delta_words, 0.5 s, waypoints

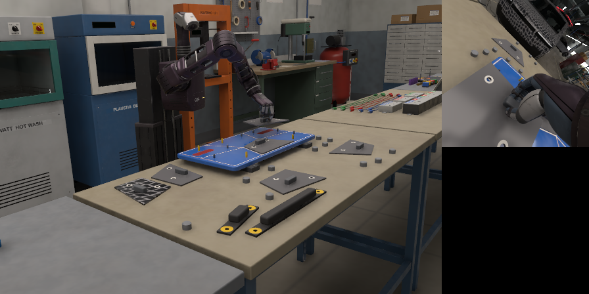R 187 365 1799, 0 100 0, 76 0 -65, 14, tips 13 26 104, 20 52 105, 5 52 104, -9 36 47, -18 36 42. Base. Camera 468, -1 26 97, 100 3 0

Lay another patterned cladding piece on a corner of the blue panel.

R right 1 down 35 near 1 tipaway 2 ccw 1 close 14t500513495i498494498m500494497r501498501l500500500 B500500500
